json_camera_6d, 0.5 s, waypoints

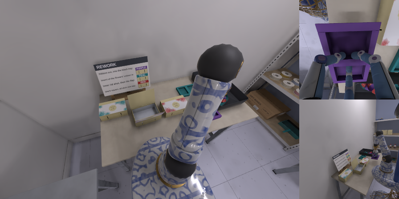R 358 92 743, 2 63 78, 21 -76 61, 25, tips 0 -19 145, 15 6 143, -23 13 147. Base. Camera 774, 0 -62 -78
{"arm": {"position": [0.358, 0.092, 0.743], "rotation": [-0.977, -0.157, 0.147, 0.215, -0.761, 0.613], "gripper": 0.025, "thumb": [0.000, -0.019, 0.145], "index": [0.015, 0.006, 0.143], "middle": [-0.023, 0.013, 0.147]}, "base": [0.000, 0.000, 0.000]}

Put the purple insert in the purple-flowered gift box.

{"arm": {"position": [0.235, 0.077, 0.685], "rotation": [-0.975, -0.178, 0.130, 0.220, -0.764, 0.607], "gripper": 0.011, "thumb": [0.001, -0.019, 0.145], "index": [0.015, 0.009, 0.144], "middle": [-0.018, 0.009, 0.145]}, "base": [0.000, 0.000, 0.000]}
